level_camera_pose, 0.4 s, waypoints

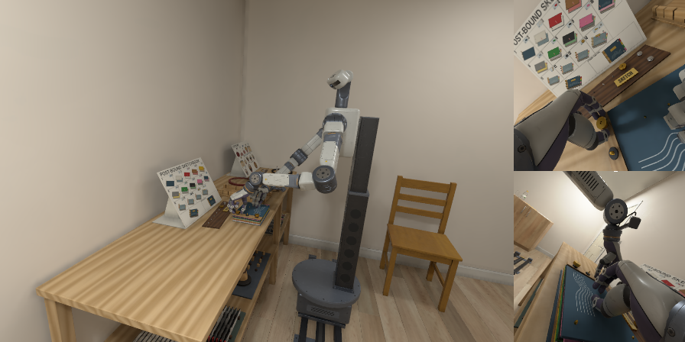R 25 540 1330, -32 74 -59, -36 -67 -65, 9, tips 15 37 122, 24 61 125, 7 61 125, -10 40 66, -21 39 59. L -70 536 1231, 1 100 0, 97 -1 -24, 25, tips 15 -26 124, 23 -67 126, 6 -67 125, -10 -41 64, -22 -40 58. Base. Camera 590, 1 25 97, 100 -5 0
R506635582468574441464433435009t500500500i500500500m500500500r500500500l500500500 L482634558501600500597499476025t500500500i500500500m500500500r500500500l500500500 B500500500

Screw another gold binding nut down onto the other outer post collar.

R506639583468575443463434434045t498464503 L482634557500600500595500531017t500499501i500507500m500505500r500500502l501501502
